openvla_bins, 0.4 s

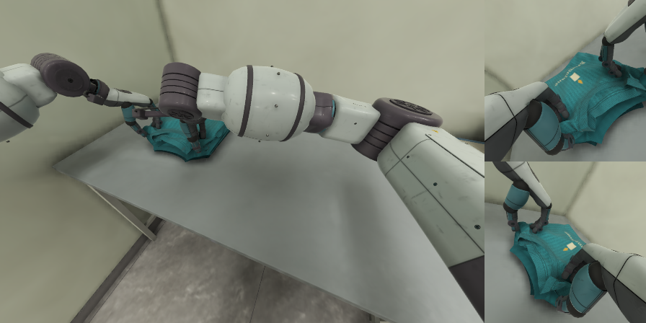R -152 -69 556, 0 66 75, -13 -74 66, 43, tips 21 27 153, 30 88 155, 6 93 154. L -349 -127 610, 2 66 75, -51 65 -56, 37, tips 21 -29 153, 30 -87 155, 6 -87 154. Base. Head 2 46. Camera 1224, 0 -70 -72

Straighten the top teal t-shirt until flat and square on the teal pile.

128 131 126 128 128 128 89 128 128 128 128 128 128 128 125 128 126 130 126 128 128 128 80 128 128 128 128 128 128 128 128 128 128 128 128 128 128
